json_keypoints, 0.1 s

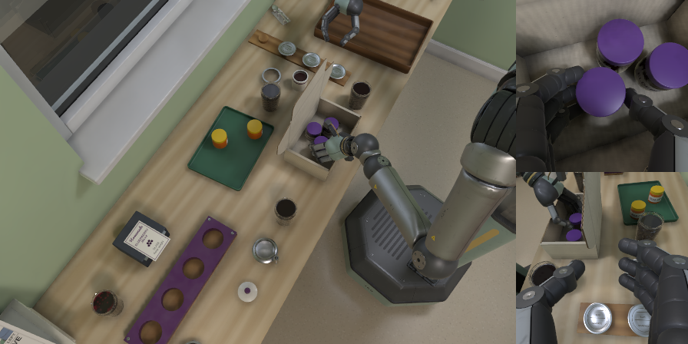R 617 -52 215, -25 83 -50, 96 28 -1, 37, tips 0 -29 145, 23 26 146, 0 26 146, -23 26 146. L 439 194 44, 58 -9 -81, -15 -99 0, 46, tips 0 31 145, 23 -27 146, 0 -33 147, -23 -26 146. Base. Camera 144 828 1288, 28 -30 -91, -74 -68 0
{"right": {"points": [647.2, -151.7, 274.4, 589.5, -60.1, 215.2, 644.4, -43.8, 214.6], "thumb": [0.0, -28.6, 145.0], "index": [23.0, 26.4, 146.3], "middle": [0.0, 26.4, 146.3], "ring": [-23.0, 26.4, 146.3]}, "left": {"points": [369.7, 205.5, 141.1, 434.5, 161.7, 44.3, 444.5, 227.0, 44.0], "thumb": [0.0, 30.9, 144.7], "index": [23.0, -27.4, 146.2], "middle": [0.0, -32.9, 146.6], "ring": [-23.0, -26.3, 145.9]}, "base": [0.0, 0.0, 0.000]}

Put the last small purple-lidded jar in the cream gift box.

{"right": {"points": [647.2, -151.5, 274.5, 589.3, -60.0, 215.2, 644.5, -43.6, 214.7], "thumb": [0.0, -28.4, 144.2], "index": [23.0, 26.8, 146.4], "middle": [0.0, 26.8, 146.4], "ring": [-23.0, 26.8, 146.4]}, "left": {"points": [370.1, 205.2, 141.8, 435.4, 169.1, 44.4, 443.2, 219.7, 44.3], "thumb": [0.0, 18.7, 141.7], "index": [23.0, -22.4, 145.2], "middle": [0.0, -19.2, 143.8], "ring": [-23.0, -22.5, 145.3]}}
